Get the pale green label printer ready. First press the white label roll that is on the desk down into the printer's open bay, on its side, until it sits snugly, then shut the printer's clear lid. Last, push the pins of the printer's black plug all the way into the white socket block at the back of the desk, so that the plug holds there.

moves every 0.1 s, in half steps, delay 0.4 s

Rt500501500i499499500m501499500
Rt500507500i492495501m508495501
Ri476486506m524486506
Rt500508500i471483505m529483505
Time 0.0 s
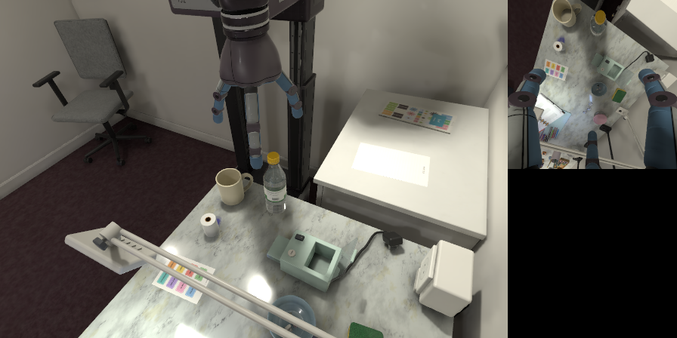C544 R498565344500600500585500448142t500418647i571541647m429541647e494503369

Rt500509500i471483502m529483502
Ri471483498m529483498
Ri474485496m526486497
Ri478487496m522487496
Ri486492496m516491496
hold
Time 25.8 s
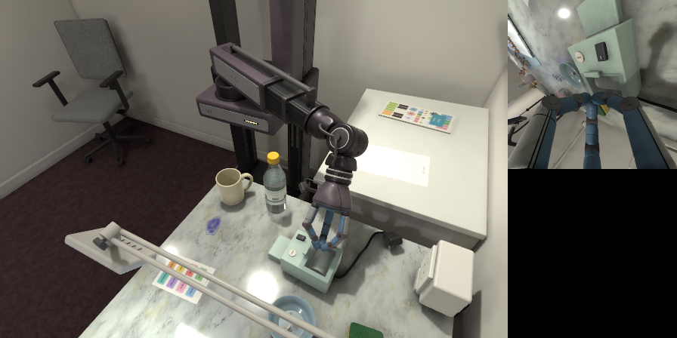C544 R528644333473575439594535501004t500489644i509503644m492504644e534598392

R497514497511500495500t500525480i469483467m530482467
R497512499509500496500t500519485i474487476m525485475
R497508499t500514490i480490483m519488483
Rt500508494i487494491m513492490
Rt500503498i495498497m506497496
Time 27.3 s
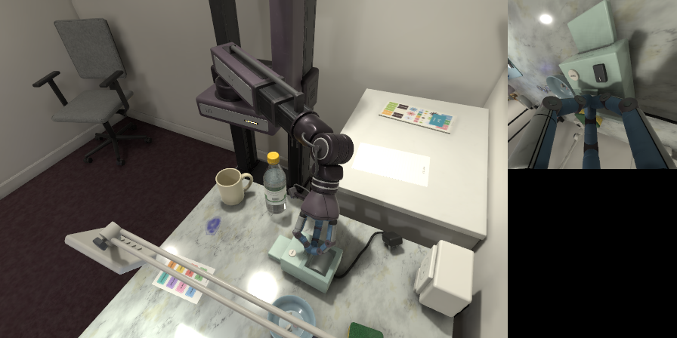C544 R524649334480584450596527507000t500493641i502502639m493500641e525598387

hold
R498502496500502500500
hold
R498504496502502499500t500533474i465479459m540481455
hold
Rm540481454
Rt500533473i466479458
Rt500532474i466479459m540481455
Ri467480460m540481456
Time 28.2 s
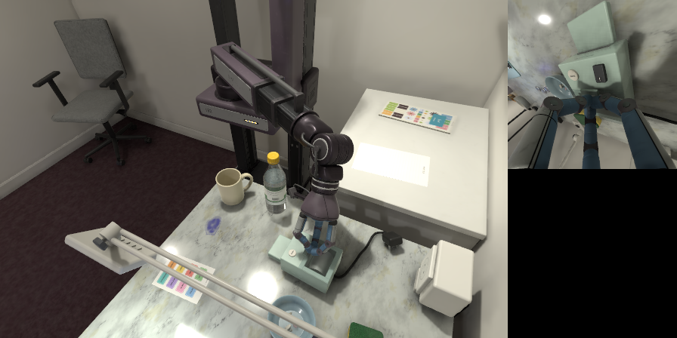C544 R524650333481585451596526508000t500494642i502502640m493500642e525597385

Rt500531476i467480462m539481458
R497498497495504502500t500523485i475484476m531486472
R497492497489504505500t500504497i495496496m511497493
R497478499479502507500t500490504i512506505m494507503
R500466500473504508500t500489503i515508505m492508503
R521466504472518497500t500491503i516508506
R545476508476534485500i508504503m495504502
R568486509478550470500i502501501
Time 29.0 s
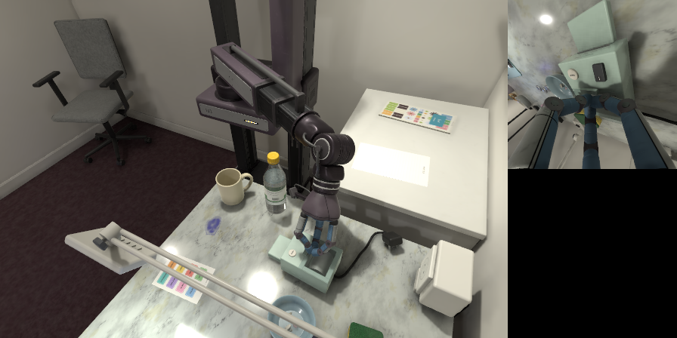C544 R524649333479583448596529506000t500491644i504503642m491502644e526598387

R577490511476558462500
R583492513475562459500
R585492514474562457500
R585492512474560457500
R586492512472560458500
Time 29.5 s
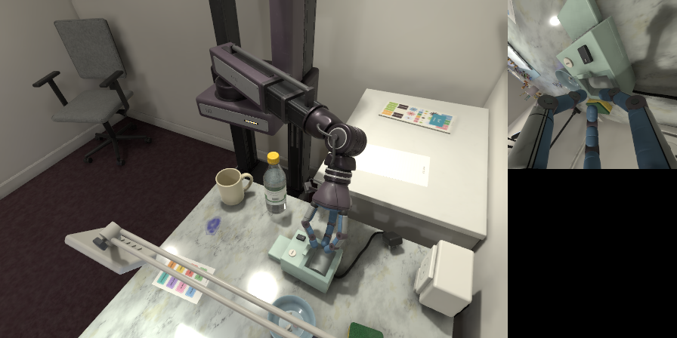C544 R533644334473575440596517478021t500482647i517510647m484509647e536598393

R585492512472560458500
R586492512472560458500
R585494512472560458500
R585492512471560456500
R585492512470560457500
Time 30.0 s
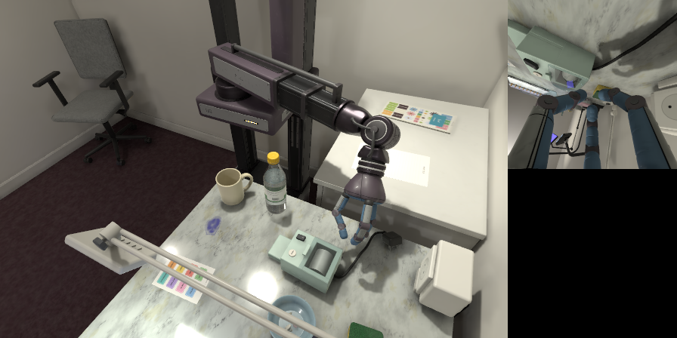C544 R551642337469572438577481439021t500482647i517510647m484509647e554598394

R583492513470558457500
R576492512472552462500
R566494510476544467500
R551496506480534474500
R537496505485526481500
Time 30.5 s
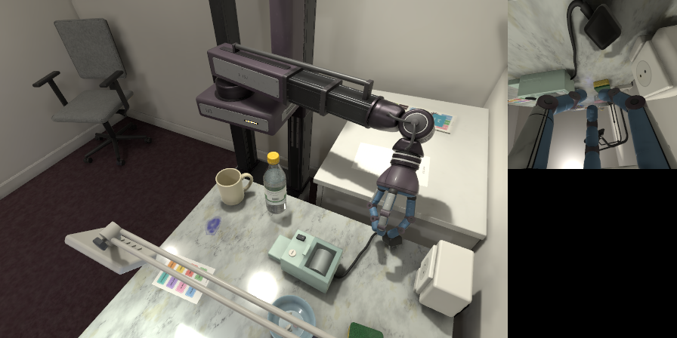C544 R569640340464569438534447422021t500482647i517510647m484509647e573598396

R521498504
hold
R503498501499502498500
hold
hold
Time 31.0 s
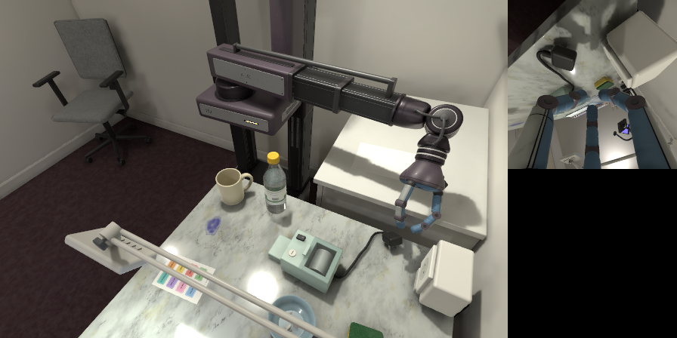C544 R580639341461567437503433426021t500482647i517510647m484509647e585598396

R500500500
R500510500e497508499
R500524500e497522499
R500538500e497536499
R500540500e497538499
hold
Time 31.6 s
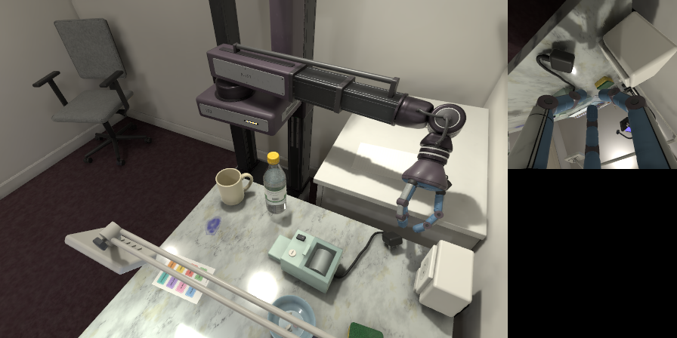C544 R580639342461567437502432426021t500482647i517510647m484509647e585598396

hold
hold
hold
hold
Rt500490500i493496500m504498500
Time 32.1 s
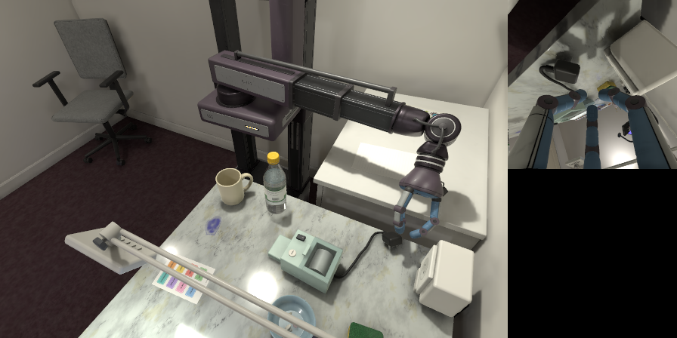C544 R580646341461568438502433426021t500482647i517510647m484509647e585604396

Rt500472501i489493499
Rt500468501i490494498
Rt500470499
hold
Rt500491499
hold
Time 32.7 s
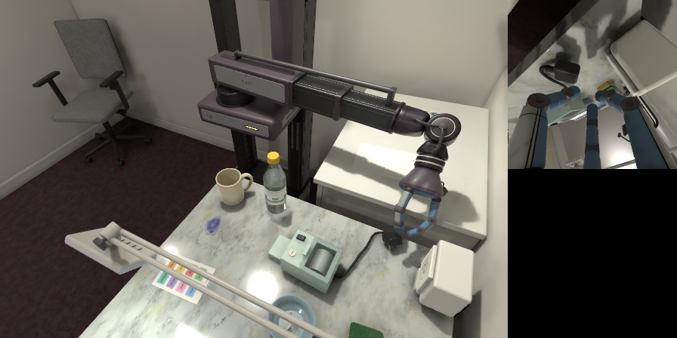C544 R580646342461568438502433426026t500464648i510505647m487507647e585604396

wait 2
R499508498504500498500
R499514498509500496500
R498522496515500493500
R496526495518498492500
R495530494520498491500
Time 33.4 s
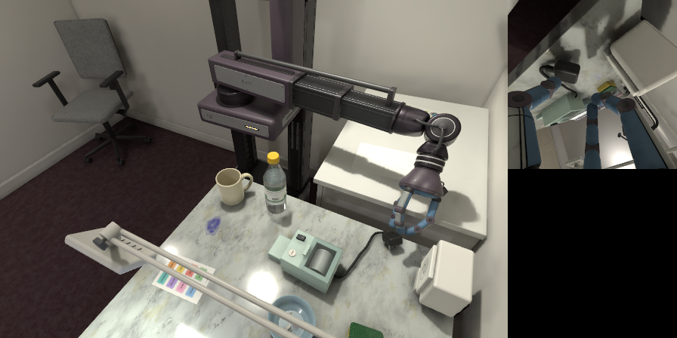C544 R580646342461568438502433426038t500440647i506503645m488507647e585604396

R495532494522498490500
R498532495524500489500
R496532495524500489500
R495530494523500488500
R495524494519498489500t500499500
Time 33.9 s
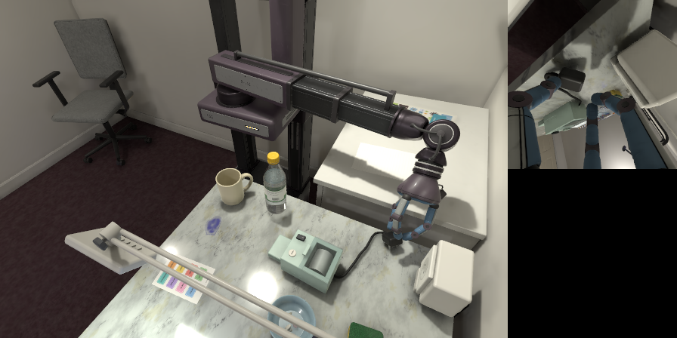C544 R580651341466577447499443418038t500440647i506503645m488507647e583604391

R498518501514498492500
R498510505509500496500
hold
R500502504
Ri500498500m500499499
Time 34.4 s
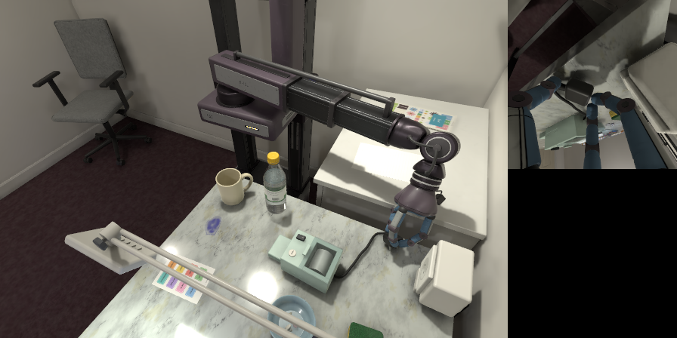C544 R579658340472587459495457410038t500440647i506503645m488507647e579604383

Ri500497500m500498499
Ri500495501m500497499
Rt500513500i500495501m500496499
Rt500534500i501495500m500496499
Rt500527503m501497500
Rt500527501i502496498
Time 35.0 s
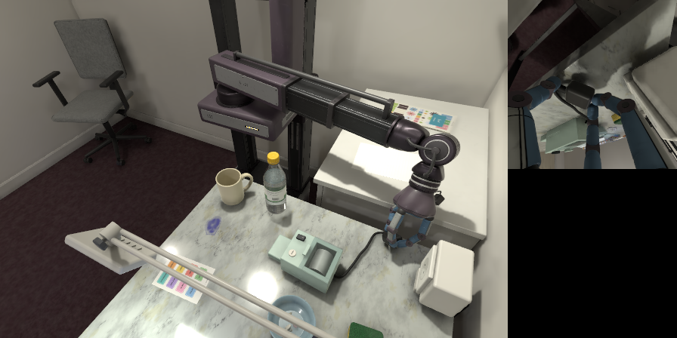C544 R579658341473588461495458409038t500440647i505504645m488507646e579604383

Rt500530499i503491496m503492499
Rt500535494i503487494m504487497
Ri502482492m506481494
Ri499476490m507475490
Ri494473489m508472488
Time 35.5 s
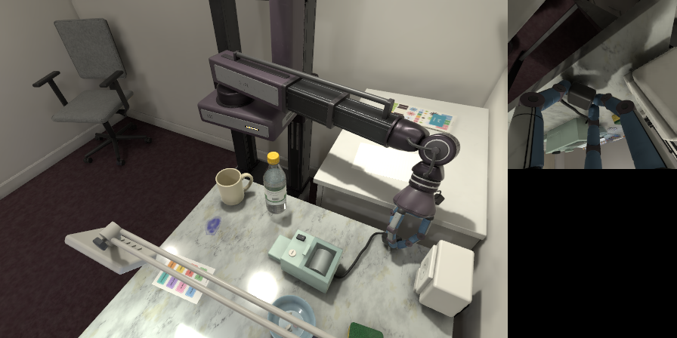C544 R579658341473588461495459409032t500457651i506508647m487512648e579604383

hold
hold
R501488502490498507500i497492499
R502476504482496513500i495488498
R497468499474488510500i494483497
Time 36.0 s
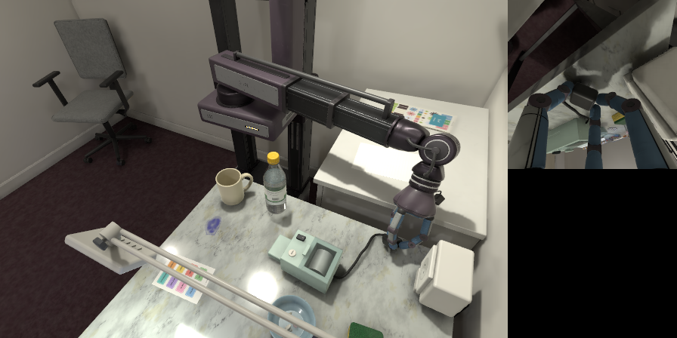C544 R579658341473588461495458409032t500459653i508509646m486513649e579604383

R491468491473476503500i494478494
R486472482474468496500i495474491m510476489
R484474479475464494500t500533492i495473488m512478489
R486474478476464491500
R484472479475464489500
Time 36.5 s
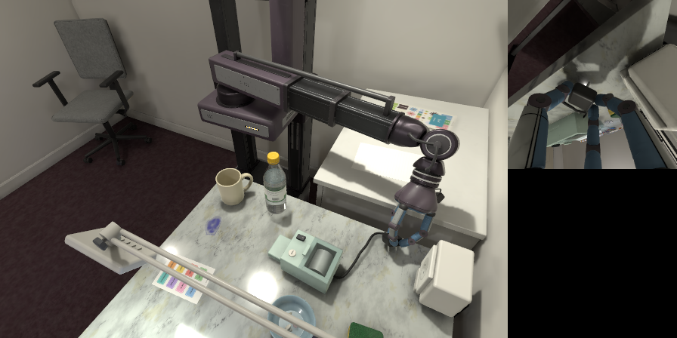C544 R579655341470582452500449414030t500458653i504508648m485510649e579604389

R485472481476464487500
R485472481479464483500
R487474480481464482500
R487474480483464481500
R487474482485464481500
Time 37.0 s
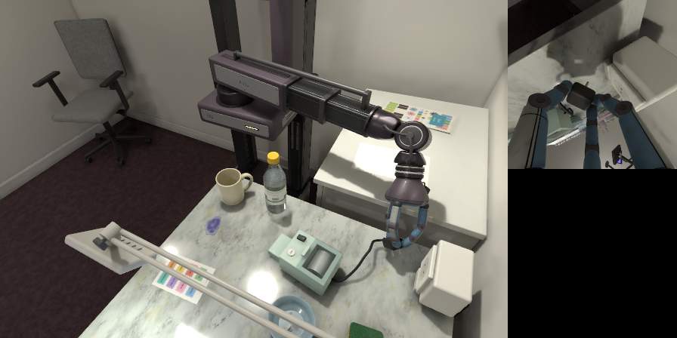C544 R577649336490573433517434426030t500457653i504506648m484508649e564604396

R487472482486466478500
R485472481489466476500
R487472480490468478500
R487476482493470479500
R491478484494474483500
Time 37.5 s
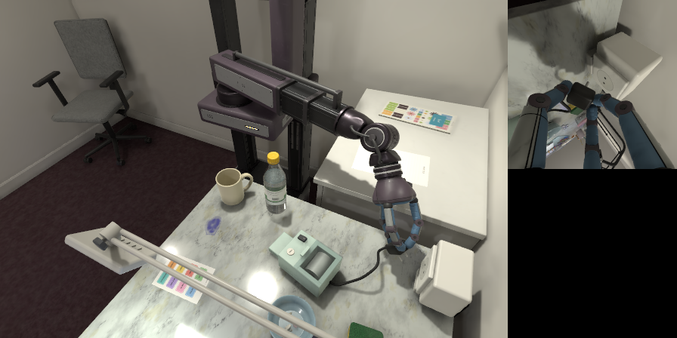C544 R575643332518564425525423441030t500457653i504506648m484508649e547604397

R492482486495478485500
R493486490497484488500
hold
R497496497
hold
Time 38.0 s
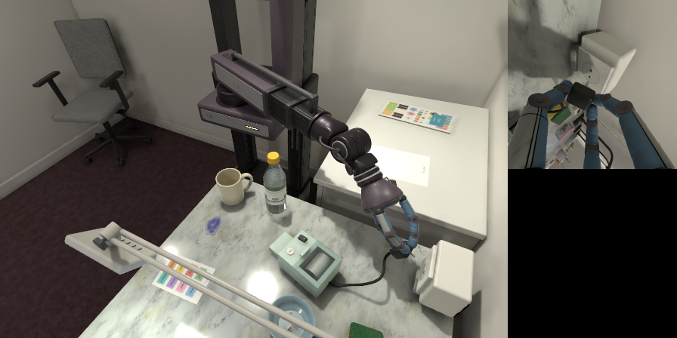C544 R574638328543555429524417450030t500457653i504506648m484508649e533604393

hold
hold
R500504500
R500516500e501518502
R500536500e500534500
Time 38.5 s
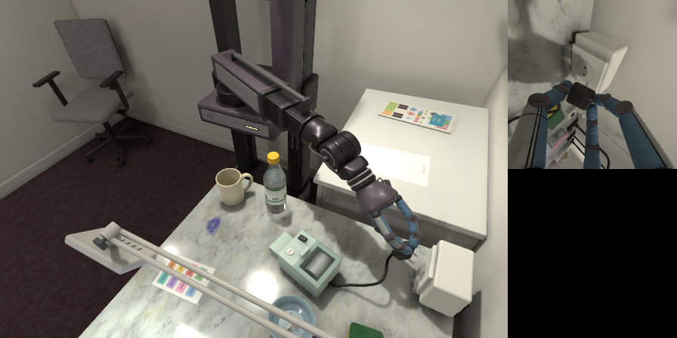C544 R573636327549553431523415452030t500457653i504506648m484508649e530604392

R500554500e502550499
R500564500e501558497
R500566500e501558497
R500556500e498558501
R500540500e499546503
hold
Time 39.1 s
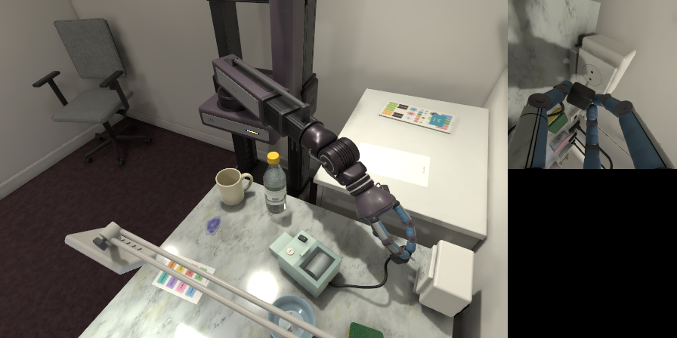C544 R573644327549553431524416452030t500457653i504506648m484508649e531611392

hold
hold
R498484505493500494500
R498470510486500489500
R499450513477500484500
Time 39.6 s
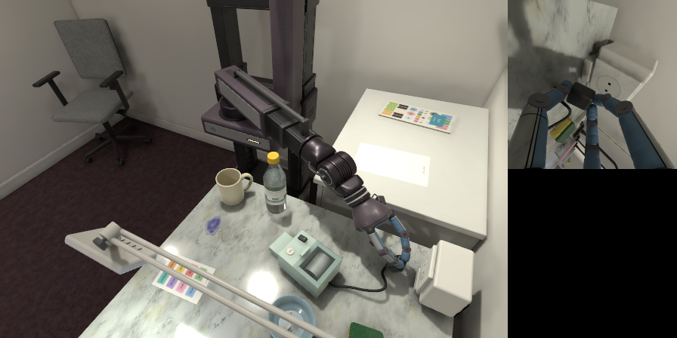C544 R573652327549553430523415452030t500457653i504506648m484508649e531619392

R501438513473496479500
R503430507470490478500
R502428499469486479500
R502434495470484483500
R503442492474486486500
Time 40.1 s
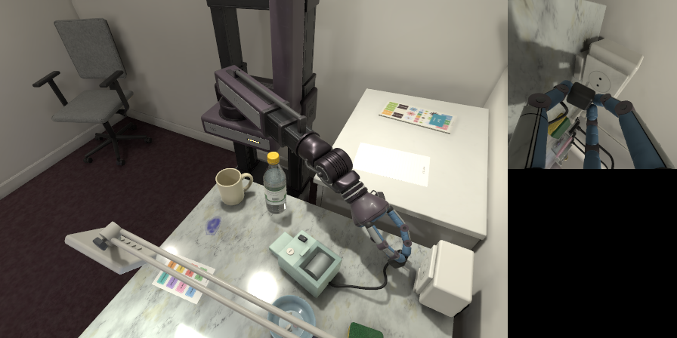C544 R573645329553541426517409461030t500457653i504506648m484508649e528619396

R503454492479488488500
R502464495484490490500
R503478497
R502488499
hold
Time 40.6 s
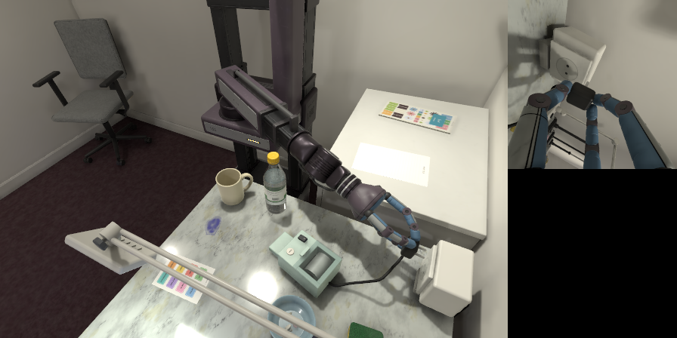C544 R574631328564519426507402481030t500457653i504506648m484508649e523619396

hold
hold
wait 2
R500506500e500510500
R500522500e500526500
R500542500e500542500
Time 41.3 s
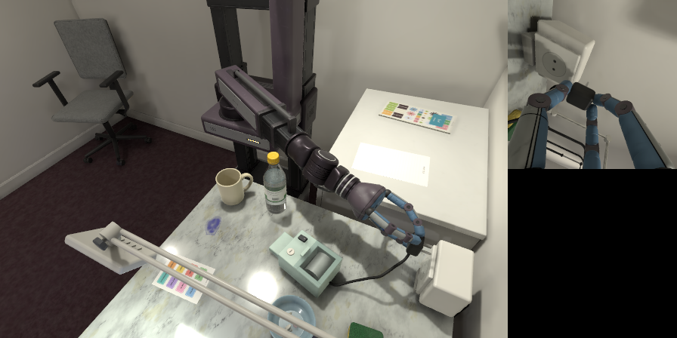C544 R574628328567515427505401484030t500457653i504506648m484508649e522619395

R500560500e500554500
R500566500e502558499
R500566500e500558500
R500564500e500558500
R500556500497500497500e500556500
R500544500e499552503
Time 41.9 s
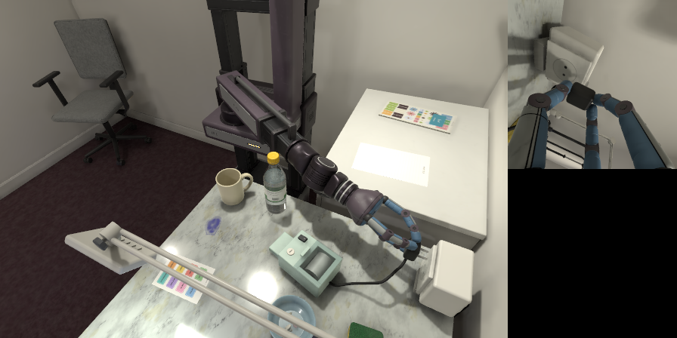C544 R575637328567516427506401484030t500457653i504506648m484508649e522627395

hold
hold
hold
hold
hold
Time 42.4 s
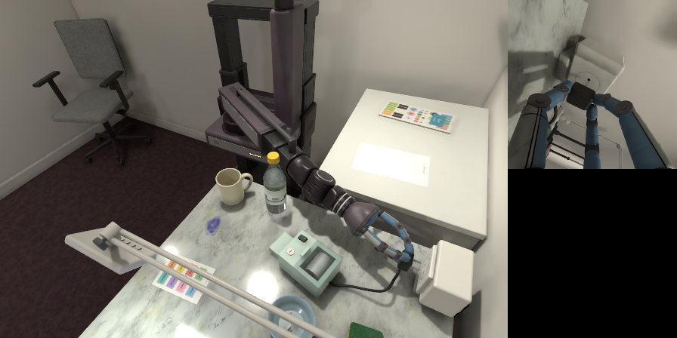C544 R575648328567514427505401485030t500457653i504506648m484508649e522639395

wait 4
R502496499
R505494496497498499500
R506494495
R508496494
R508498494
R509498496
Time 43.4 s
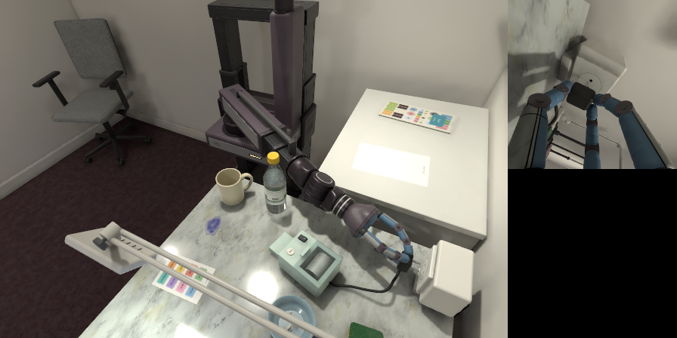C544 R575648328567514427505401485030t500457653i504506648m484508649e523639395

R508500494
R507500497
hold
R504500498
hold
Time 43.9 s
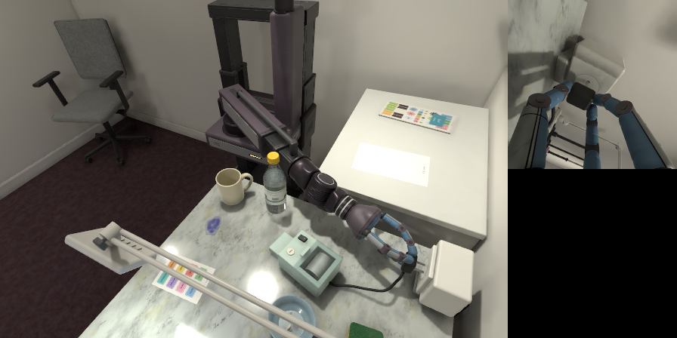C544 R577647327567513427504401486030t500457653i504506648m484508649e524639394

hold
R506500495
R512500492
R517500490
R521500488
R524500485
R522500486
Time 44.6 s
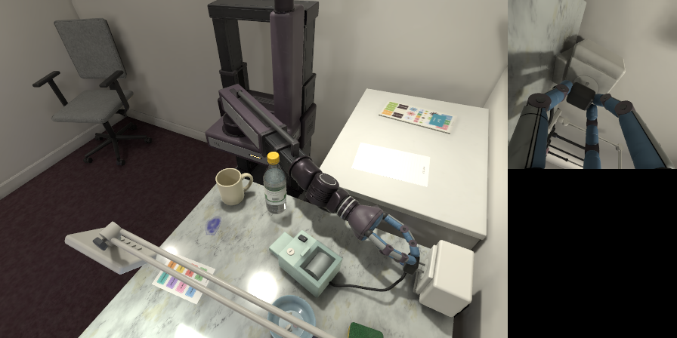C544 R577647326567513427504401486030t500457653i504506648m484508649e525639393

R522500486
R523500483
R523500483i504494497
Ri507493497
Ri511490497
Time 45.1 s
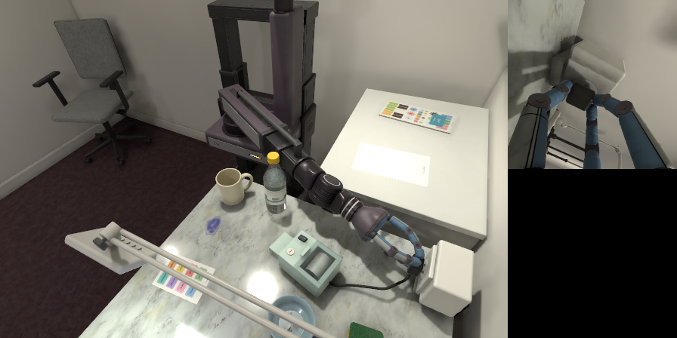C544 R580647325567513427504401486030t500457653i503506647m484508648e527639392

Ri509485495
Ri507480495
R513496490i503477496
R506496493
R501498497i496494501
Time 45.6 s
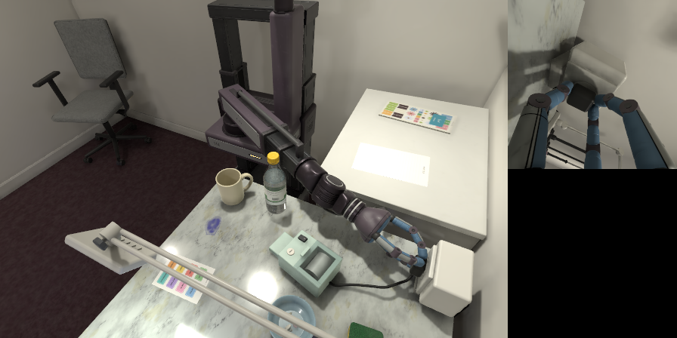C544 R581648324567514427505401486030t500458653i507508645m487510648e528639391

R501498497i493490500
Ri492486499
Ri492481496
Ri491477491
R503498497i492475487m511478489
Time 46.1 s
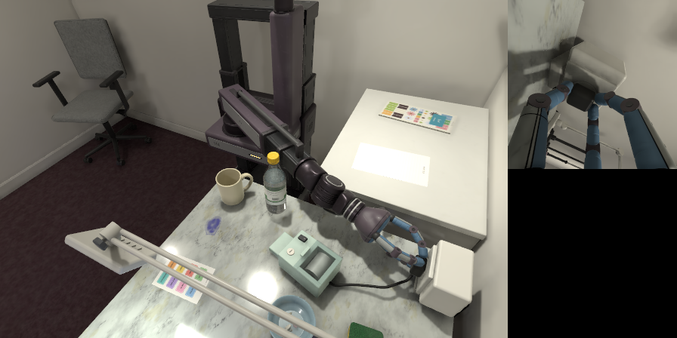C544 R581648325567514428505401486030t500459653i508508647m486510648e527639391

Rt500513497i498482492m498499499
Rt500489497i502485494m492505500
Rt500485495i504487495m489507500
R501500497t500483494i507489497m488508500
Rt500489496i508492500m499501500
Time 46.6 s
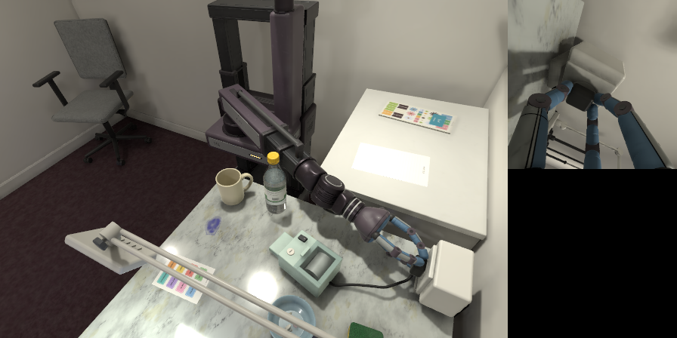C544 R581647325568513428505401486030t500457653i505507648m486508648e527639391

Rt500503502i508495503m504497501
Rt500510504i506498504m507496500
R503502501t500511504i502499504m505497500
Rt500510503i498501503
Rt500513502i497504502
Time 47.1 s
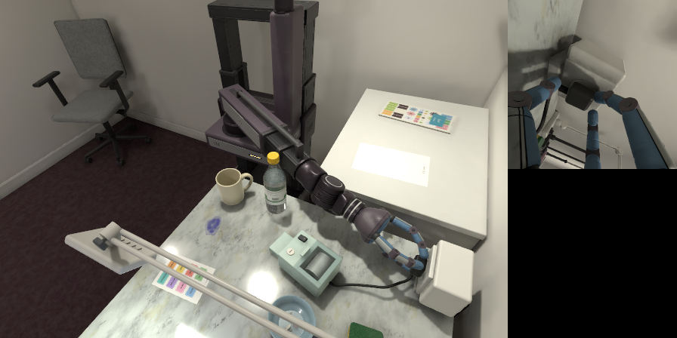C544 R580647324567513427504401486049t500441647i510506648m477514648e527639391

Rt500513502i497505501
Rt500510500i498506499
Rt500505499i500506497
R502498495t500501497i506506499
R501498497t500497496i503498499m500499500
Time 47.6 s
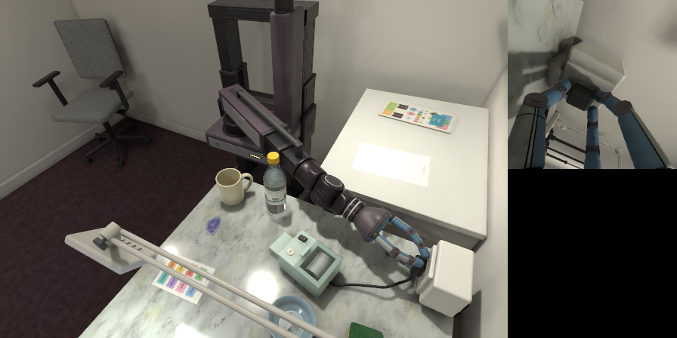C544 R581647325568513428504401486036t500455652i508508651m482511648e527639391

R494498505500504500500t500496495i502496500m500498500
R486498513500506500500t500496496i501492501
R477498521500510500500
R471498528500512500500i500498500
R469498529500514500500i498500500
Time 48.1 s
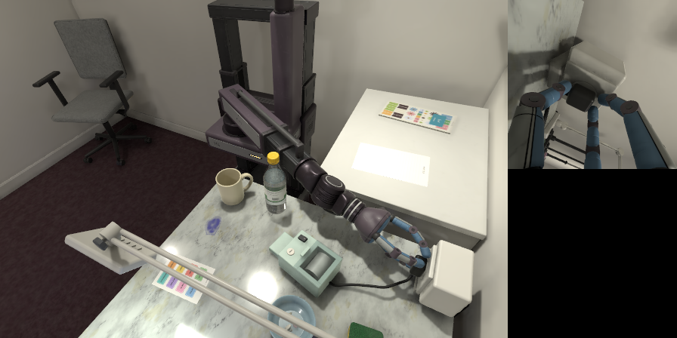C544 R581647324567513427504401486038t500454649i509512649m482511648e527639391

R471498528500514500500i497500499m500501500
R480498518i500500498m499501499
Ri503500498
Ri505500498
Ri504500499m499501499
